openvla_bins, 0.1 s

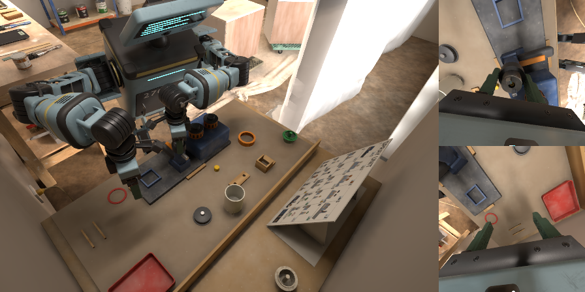R -242 101 705, -5 68 74, 43 68 -59, 85. L -147 -5 909, -4 67 74, -25 -72 64, 51. Base. Camera 835, 5 -67 -74

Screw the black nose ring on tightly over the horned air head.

128 128 128 128 128 128 198 128 128 128 127 156 159 107 128 128 128
